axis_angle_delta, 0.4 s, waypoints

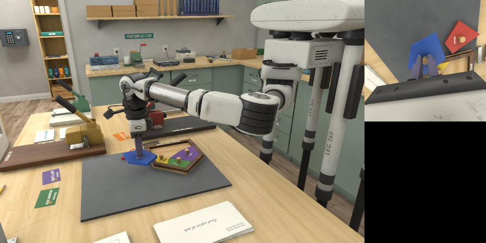R 750 -60 84, 1 0 -100, -16 -99 -1, 14. Base. Camera 912 679 477, -37 -86 -36, -92 40 -2

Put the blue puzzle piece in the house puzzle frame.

position: -8.1 -5.6 -0.4; rotation: -0.04 0.09 -1.00 7.2; gripper: 0.0
base: 0.0 0.0 0.0
